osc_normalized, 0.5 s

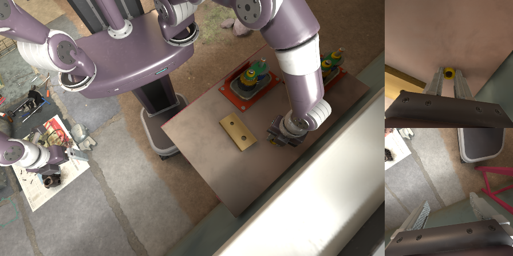R 284 -362 861, 0 0 -100, 0 100 0, 94. L 517 336 835, 1 0 -100, 87 49 1, 27. Base. Camera 567 42 1453, -34 7 -94, 42 91 -8

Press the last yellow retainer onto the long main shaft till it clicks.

[0.000, 0.000, 0.000, 0.000, 0.000, 0.000, -1.00, -0.080, 0.020, 0.096, 0.000, 0.004, 0.014, 0.99, 0.000, 0.000, 0.000]
